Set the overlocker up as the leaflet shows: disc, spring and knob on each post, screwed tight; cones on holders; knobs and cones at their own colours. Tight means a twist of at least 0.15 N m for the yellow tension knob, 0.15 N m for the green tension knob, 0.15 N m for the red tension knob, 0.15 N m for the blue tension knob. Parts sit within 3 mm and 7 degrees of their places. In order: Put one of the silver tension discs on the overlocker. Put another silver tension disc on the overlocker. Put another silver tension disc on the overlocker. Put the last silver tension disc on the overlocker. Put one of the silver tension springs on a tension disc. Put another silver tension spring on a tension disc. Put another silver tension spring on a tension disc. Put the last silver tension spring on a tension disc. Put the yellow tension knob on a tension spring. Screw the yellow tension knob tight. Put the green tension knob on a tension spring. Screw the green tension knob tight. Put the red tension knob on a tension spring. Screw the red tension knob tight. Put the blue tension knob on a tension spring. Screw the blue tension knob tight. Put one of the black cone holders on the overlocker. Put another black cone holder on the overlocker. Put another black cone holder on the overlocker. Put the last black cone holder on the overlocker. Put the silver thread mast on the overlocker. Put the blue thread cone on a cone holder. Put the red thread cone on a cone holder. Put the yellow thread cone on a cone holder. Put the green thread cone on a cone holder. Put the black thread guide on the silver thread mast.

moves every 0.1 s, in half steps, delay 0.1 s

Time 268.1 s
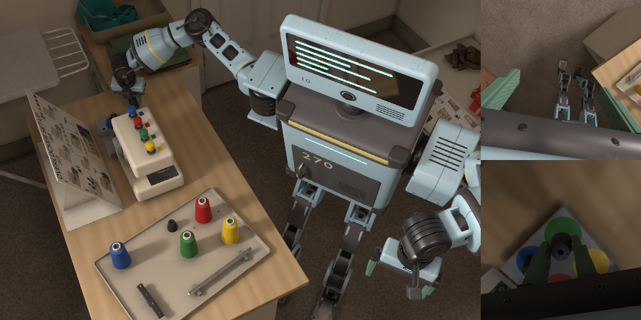C552 R402834578501598521600500494030e470745573 L584759366499600500410499544110e659694388

hold
hold
R500520500
R500540500
R498544500
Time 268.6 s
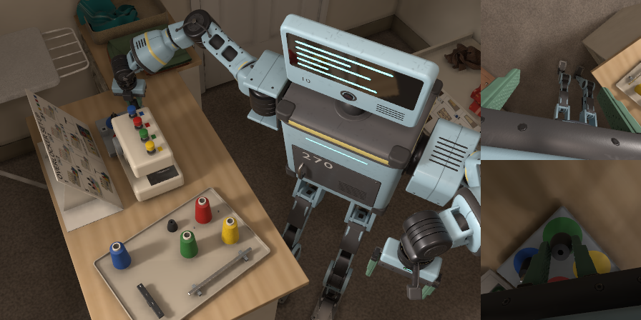C552 R402837578501598521600500494030e469746573 L584759366499600500410499544110e659694388

R498538500e489520493
R500530500
R500520500
R500510500
hold
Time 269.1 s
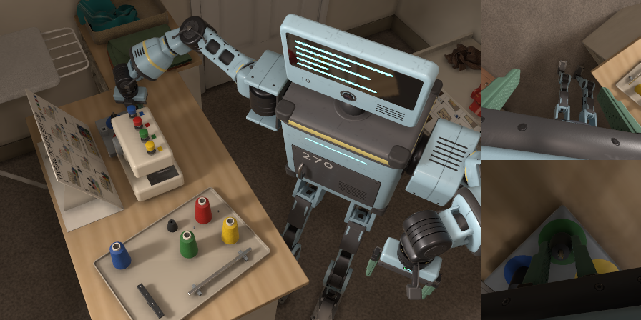C552 R402846579501598521600500494030e466750570 L584759366499600500410499544110e659694388

hold
R500500500500500500515
R500500500500500500509
hold
hold
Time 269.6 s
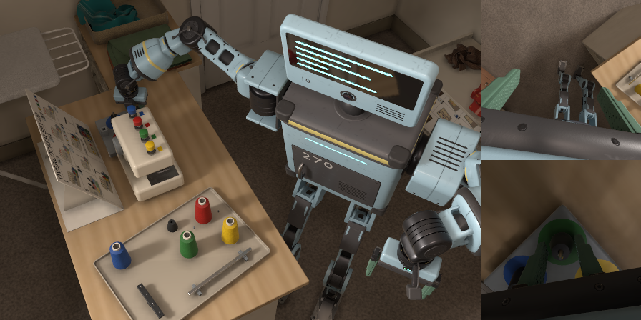C552 R402846579501598521600500494039e466750570 L584759366499600500410500544110e659694388

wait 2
R500472500
R502440500
R503408492500502500500e529466520
R505390480500502500509e533462520
R509386459500504500500e529458516
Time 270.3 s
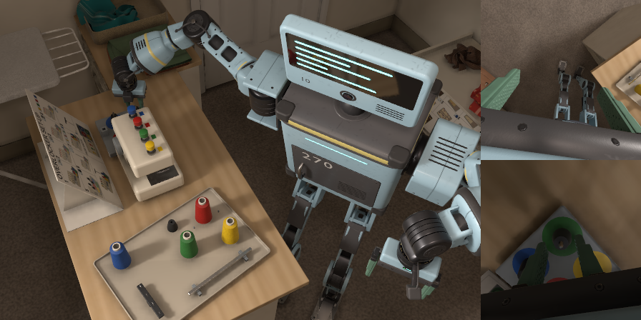C552 R402831577501598521600500493039e472743574 L584759366500600500410500544110e659694388

R514390441500506500500e523458511
R519398427500510498500e514464503
R522406416500512498500e506472498
R526414408500512498500e500478494
R529422400500514498500e491482491
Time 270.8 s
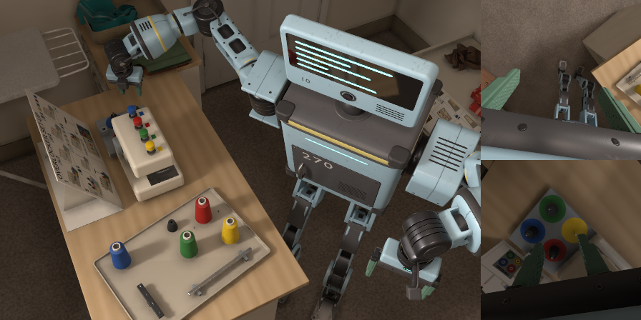C552 R406806561502598521599500487048e476735575 L584759366500600500410500544110e659694388

R533434394500514498500e483488487
R535442387500514500500e473494482
R536454385500514500500e464500476
R538464381500514498500e458492469
R542478379500514498500e453488461
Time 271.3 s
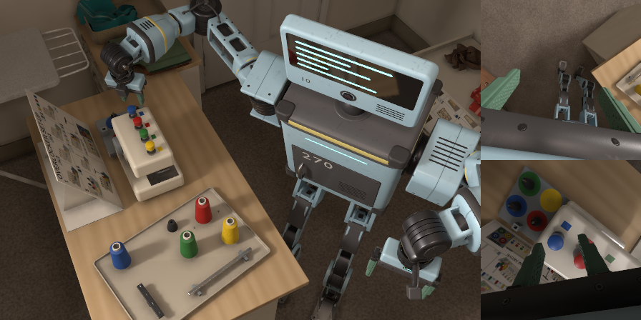C552 R414788533504598521597501475048e471732572 L584759366500600500410500544110e659694388

R544492379500514498500
R546508379498512498500
R546520381498512500500
R546534383500514500500
R545546389500514498500
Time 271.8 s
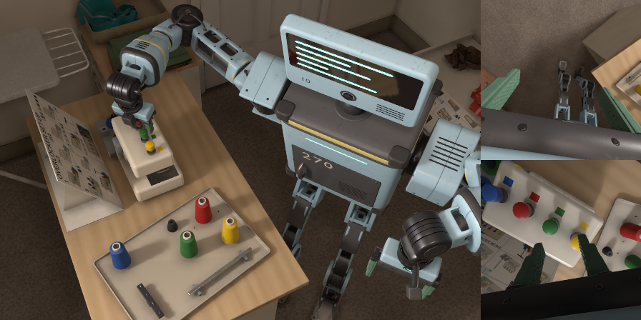C552 R427788497507598520593501462048e453737555 L584759366500600500410500544110e659694388

R543560395498514498500
R542572403498514500500
R538584413500514500500
R535592420498512500500
R531602430498512500500
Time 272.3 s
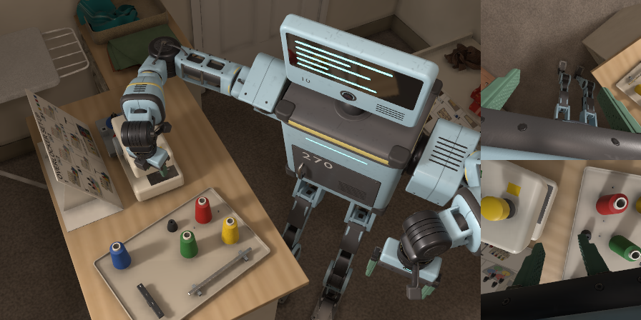C552 R439807471511598519587500450048e440753536 L584759366500600500410500544110e659694388

R528610440498512500500
R521612456500512500500
R514608469500510500500e496542464
R507588484498506502500
R503560492498504502500
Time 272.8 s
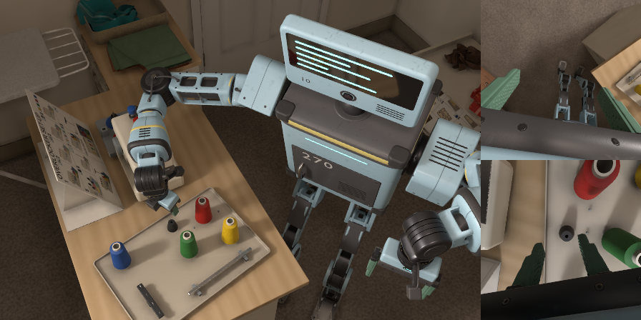C552 R445833459513598518582500442048e438765525 L584759366499600500410500544110e659694388

R502532498
hold
hold
hold
hold
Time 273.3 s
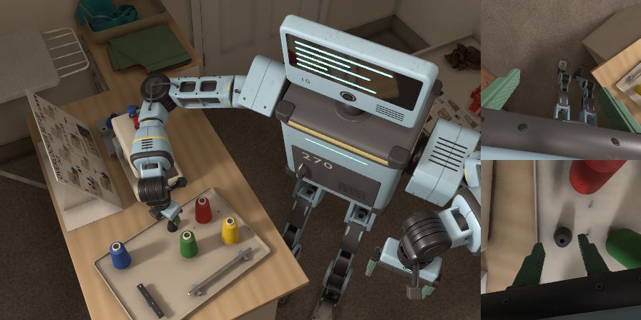C552 R445842458512598517581500441048e438768523 L584759366499600500410499544110e659694388

hold
Re498492498
Re496482496
Re496480494
Re496480494
Re496482494
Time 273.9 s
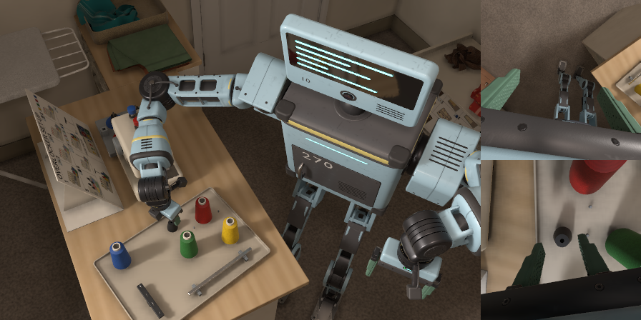C552 R445842458512598517581500441048e438765523 L584758366499600500410500544110e659694388

Re496482494
Re496482494
Re496480494
hold
Re495480492
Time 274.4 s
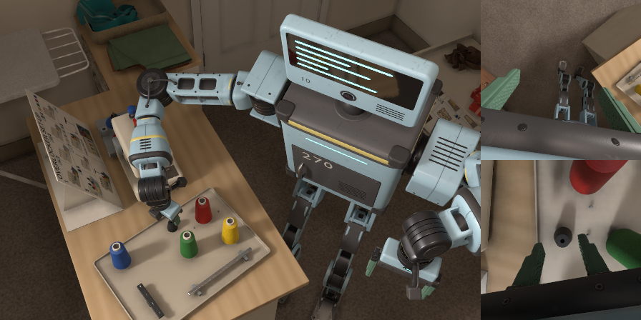C552 R445842458512598517581500441048e437760521 L584759366500600500410500544110e659694388

hold
Re497482492
hold
hold
hold
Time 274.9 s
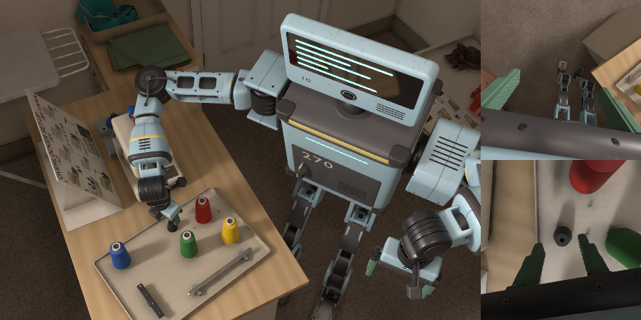C552 R445841458512598517581500441048e436756519 L584758366499600500410499544110e659694388

hold
R500520500
R502538500
R502544502
R502536500
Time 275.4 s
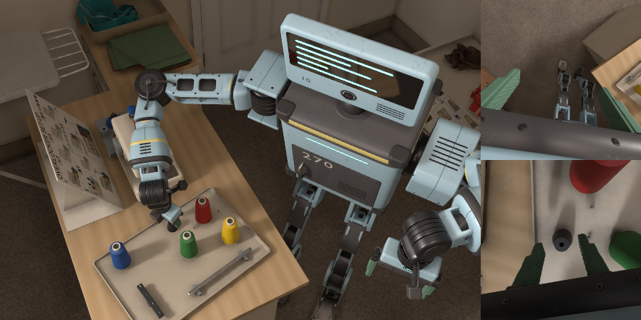C552 R445847458512598517581500441048e436758518 L584759366499600500410500544110e659694388

R500530502
R500522500
R500512500
hold
hold
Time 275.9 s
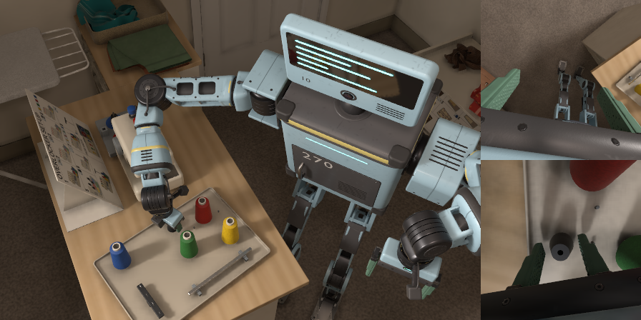C552 R445853458512598517581500441048e436760516 L584759366499600500410500544110e659694388

R500500500500500500494
hold
R500500500500500500494
R500500500500500500494
R500500500500500500494
R500500500500500500494
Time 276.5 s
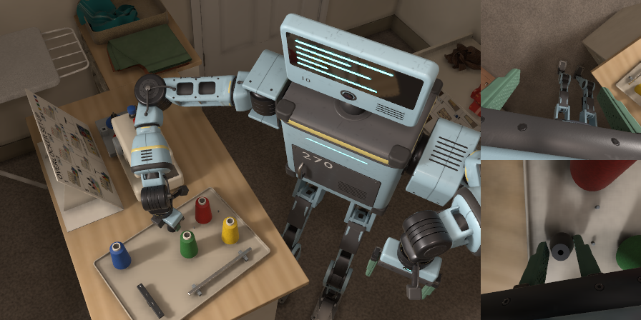C552 R445853458512598517581500441036e436760516 L584759366499600500410500544110e659694388

R500500500500500500494
hold
hold
R500498500500500500494
hold
hold
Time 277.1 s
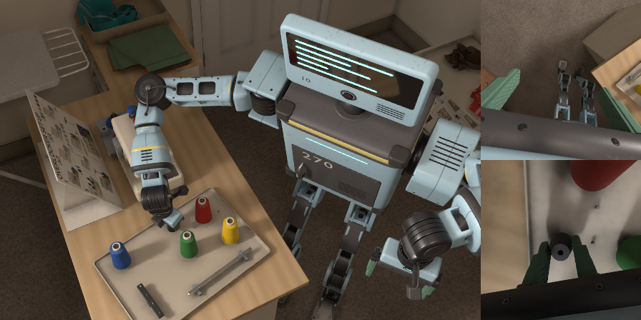C552 R445853458512598517581500441031e436760516 L584759366499600500410500544110e659694388

hold
R500470500
R498438502500502500500
R494410506500508500500
R491398513500514498500
R481388521500522498500
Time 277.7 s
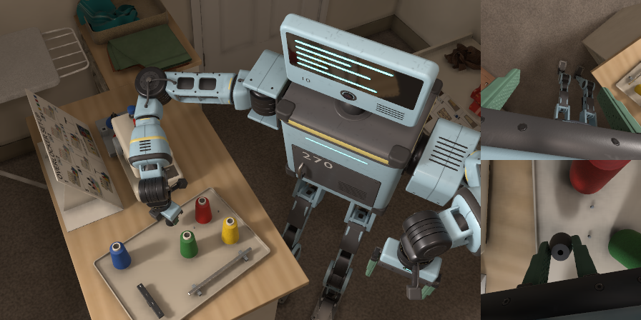C552 R444838459512598516578500438031e437755524 L584759366499600500410499544110e659694388

R474386530502530500500
R463390541502536500500
R455398551500538498500
R446408562500540498500
R439418570502540500500
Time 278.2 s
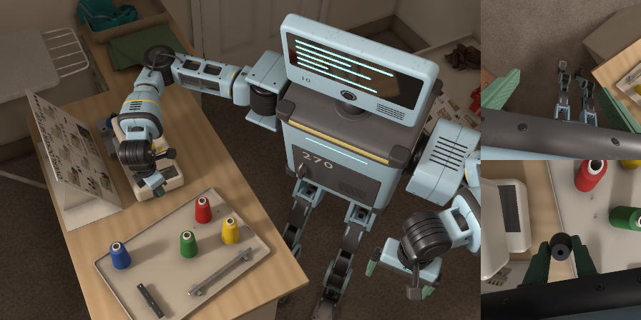C552 R437812468517598512559500419031e441750537 L584759366499600500410499544110e659694388

R435432579502540500500e526502552
R432442585500540500500e525508548
R432452591500538500500e527512546
R432458595500538500500
R435472601502540500500
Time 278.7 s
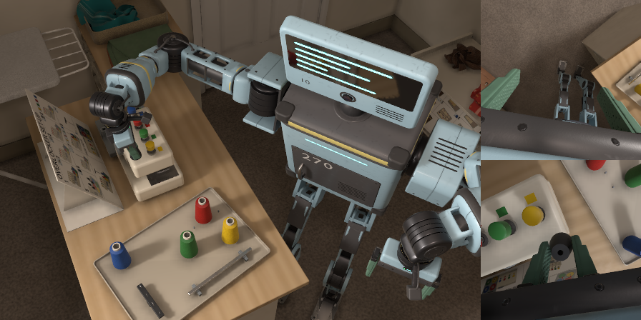C552 R419793489520598505526499403031e449751551 L584758366499600500410499544110e659694388

R437478604502540500500
R441484608502540500500e524478530
R447492612502538500500e526462530
R455500613502538502500e532454532
R466508615500538502500e530454528
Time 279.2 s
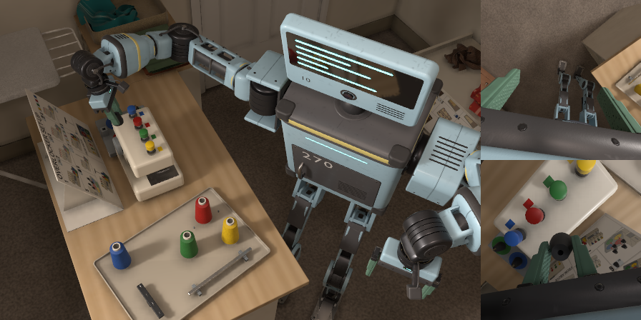C552 R403788518522598497489500401030e455747560 L584758366499600500410499544110e659694388

R482518617500540502500e534464532
R500532616500540500500
R523552603500540500500
R540572586500540500500
R548590561500538500500e555514542
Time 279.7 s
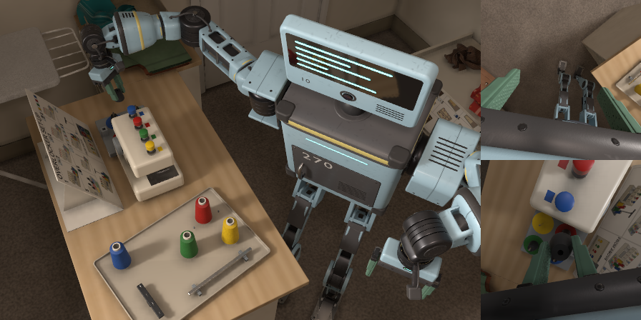C552 R401795548519598490454500411030e466740569 L584759366499600500410499544110e659694388

R547602539500536500500e548524535
R535608520502532500500e532528522
R523604509500526500500e515528511
R512584503500518500500e500524502
R504562502500512500500e498518498
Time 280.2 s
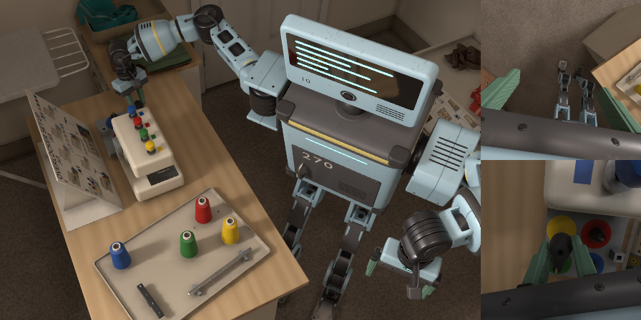C552 R411821558515598485429500430030e476746577 L584759366499600500410499544110e659694388

R502532500
R500510500
hold
hold
R500506502
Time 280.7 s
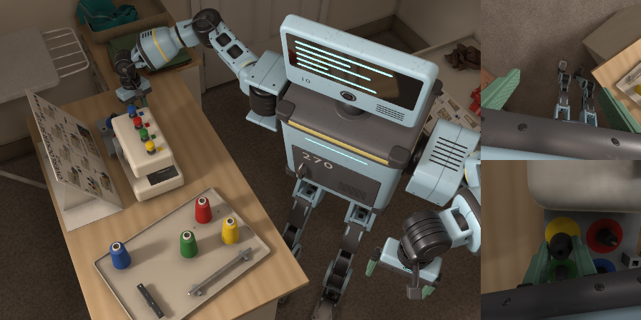C552 R412830558514598484425500434030e475748577 L584759366499600500410499544110e659694388

R500514502
R500514500
R500512500
R500514500
R498514500
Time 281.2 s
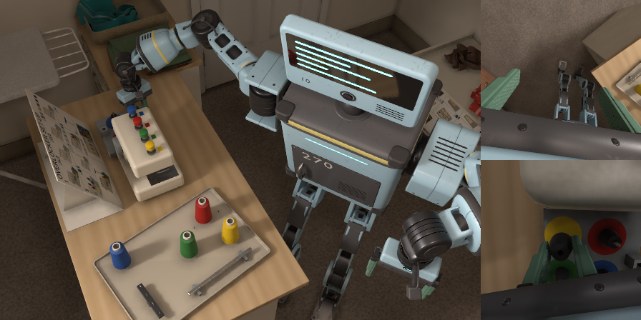C552 R412833559514598484425500434030e475749576 L584759366499600500410500544110e659694388

R498508500
hold
hold
R500520500
R500540500
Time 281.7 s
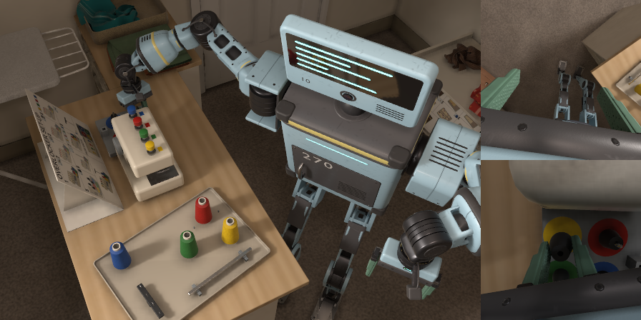C552 R412835559514598484425500434030e474750576 L584759366499600500410499544110e659694388

R500544500e494520494
R500538500500500500504
R500530500
R500522500
hold
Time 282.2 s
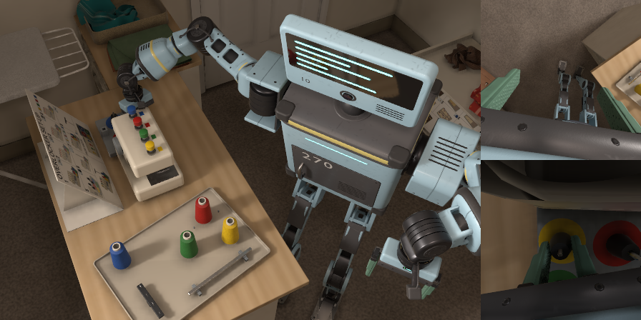C552 R412845558514598484425500434029e471754574 L584759366499600500410500544110e659694388

R500504500
hold
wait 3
R500500500500500500515
R500500500500500500510
hold
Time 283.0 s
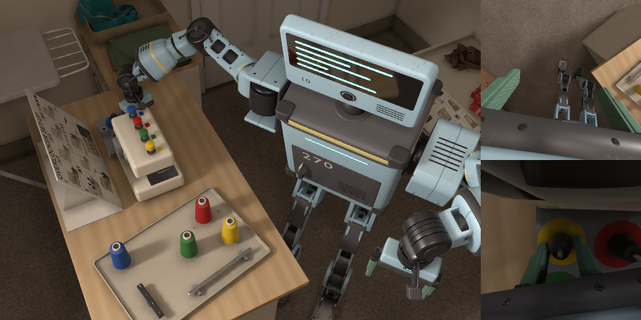C552 R412846559514598484425500434042e471754574 L584759366499600500410500544110e659694388

hold
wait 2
R500472500
R500440500
R502410502e527468518
R502392502500496500497e529466518
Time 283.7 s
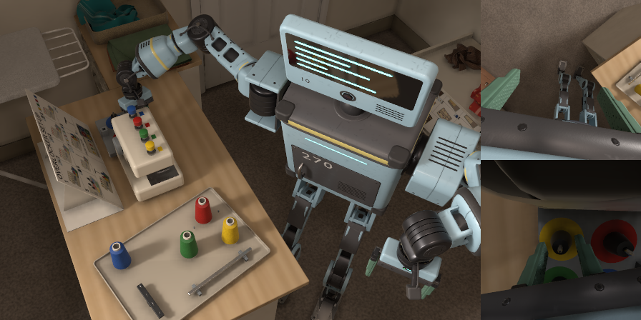C552 R412840558514598484425500434039e472751575 L584759366500600500410500544110e659694388

R502380500498492498500e525460512
R506376496498488496500e518460507
R511374487498484496500e516462505
R518378477496478494500e514464503
R533398452493474492500e510470501
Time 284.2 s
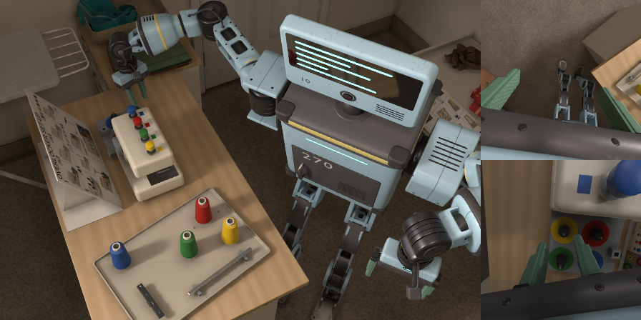C552 R413808557516597484431500428036e479741578 L584759366500600500410500544110e659694388

R545422427493472492500e508478499
R554452406495470492500e502488498
R561476392495470492500e494498496
R561494386495470490500
R559504386495470490500
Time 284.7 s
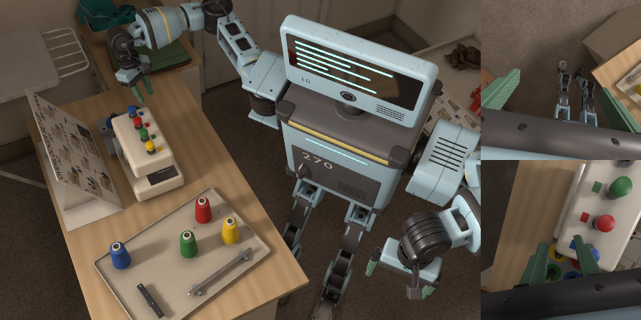C552 R425790537526596486451500413036e480736578 L584758366499600500410500544110e659694388

R558510384495470490500e458510479
R558514384495470490500e448516471
R557516386495470490500e439514460
R555518386497470492500e433518450
R555520386497472492500e426524439
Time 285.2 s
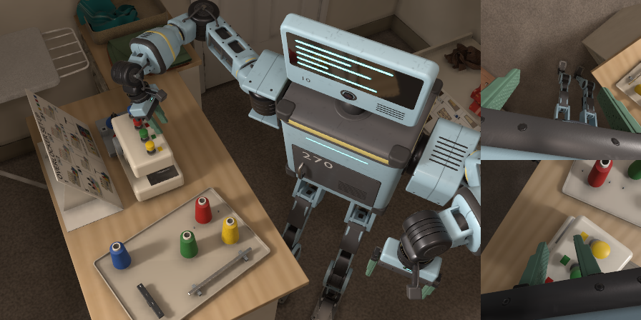C552 R442793504538592493480500402036e465739568 L584759366500600500410500544110e659694388

R553520388497472490500e423528429
R553522390499472490500
R553524390499470492500
R553526388499470492500
R551530390499472492500
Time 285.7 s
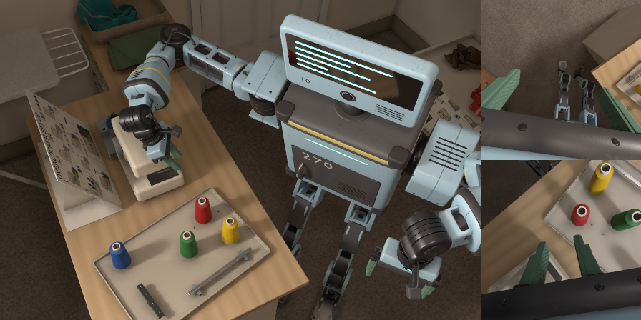C552 R455798477545589502505500400036e448746550 L584759366500600500410500544110e659694388

R549532390501472492500
R549534392501472492500
R549540394501472492500e475542363
R547544395501470492500
R543550397502470494500
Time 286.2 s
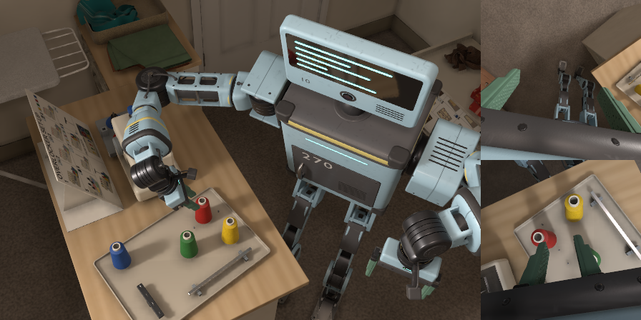C552 R468807448549585517531501405036e435759515 L584759366500600500410500544110e659694388

R544560403502472494500
R540572411504474494500
R535582420504474494500
R526592436502478494500
R517594455502484496500
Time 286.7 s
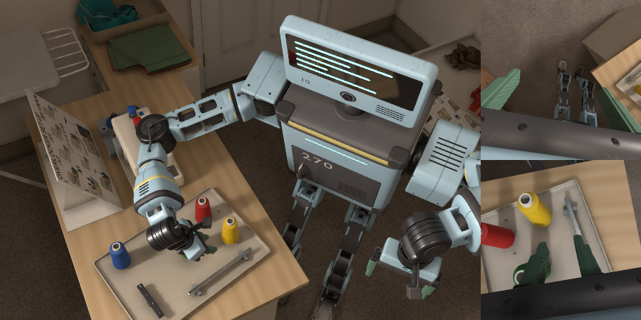C552 R479825422548581533555501417036e441771480 L584759366500600500410500544110e659694388

R508582475500490498500
R503564490500494500500
R500536498
R500512500
R498502502498500500500
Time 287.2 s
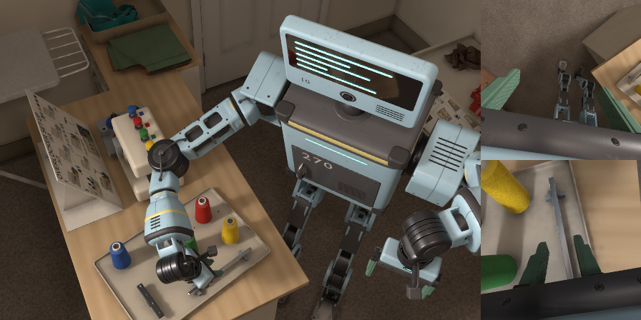C552 R482843416547579538563501422036e449780469 L584759366500600500410500544110e659694388

hold
hold
R500522498500500500497
R500544496
R500550498
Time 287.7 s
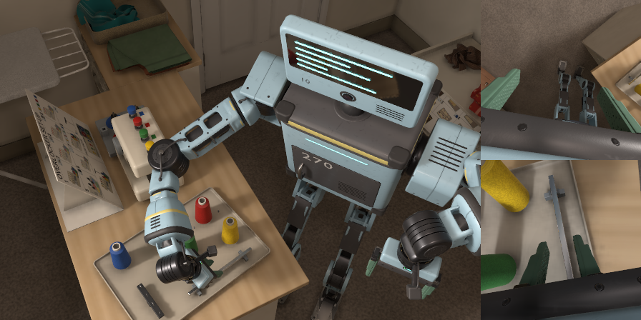C552 R482845416547580538563500422033e449781469 L584758366499600500410500544110e659694388

R498540496
R498532498
R498524500
R500514500
hold
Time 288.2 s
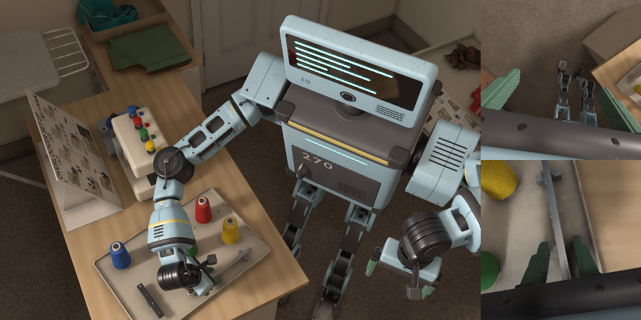C552 R482855415547580538563500422034e452785467 L584758366499600500410500544110e659694388

hold
hold
R500504500
R500502500498500500467
R500500500
hold
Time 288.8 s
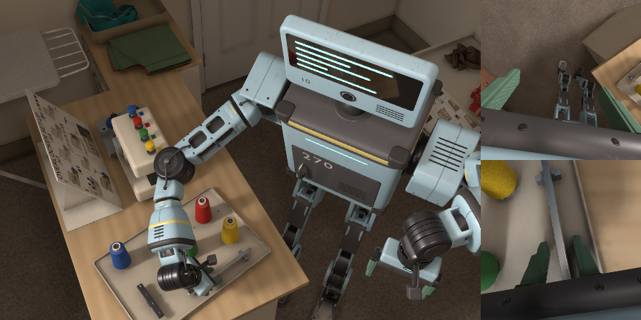C552 R481855415547580538563500422025e452785467 L584759366499600500410500544110e659694388

R504500498500500500500
hold
hold
hold
hold
R498468502
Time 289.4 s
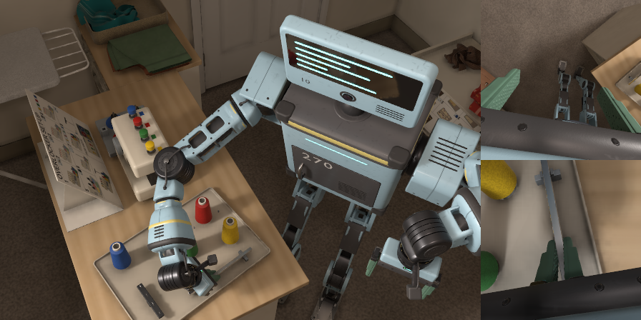C552 R482855415547580538563500422009e452785467 L584759366499600500410500544110e659694388

R496434502498502502500
R490408503493502511500
R487398509487502517500
R477388514482504523500
R465386520478506528500e458426561
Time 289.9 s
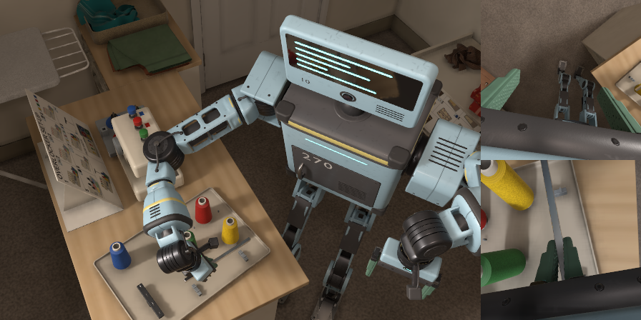C552 R479834416539587531562500421009e445776473 L584759366499600500410499544110e659694388

R454388531476506532500
R445392540474506536500
R435402548474506536500
R427406553476506536500
R422414561476506536500
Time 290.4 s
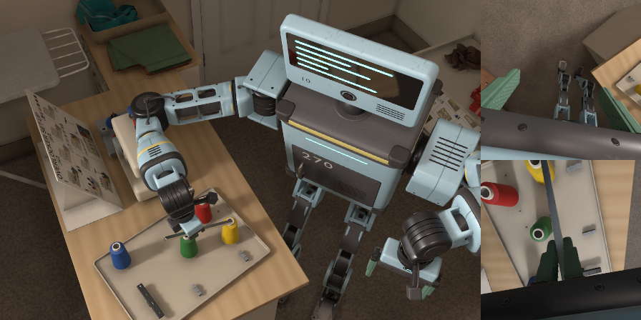C552 R465805426510599507557500418009e436758493 L584759366499600500410499544110e659694388

R420422567476506538500
R417430574476506538500
R415434576476506538500
R413438580478506538500
R413442584478506538500
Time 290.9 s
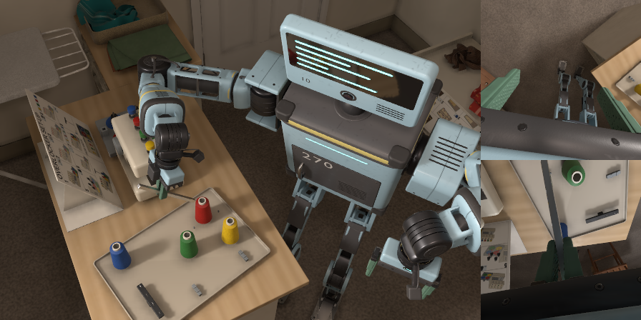C552 R440784447472595483552500415009e438748530 L584759366499600500410499544110e659694388

R414448588478506538500
R414450590479506540500e573496629
R414454594479506540500e586506623
R418456596478506538500
R420458598480506535500
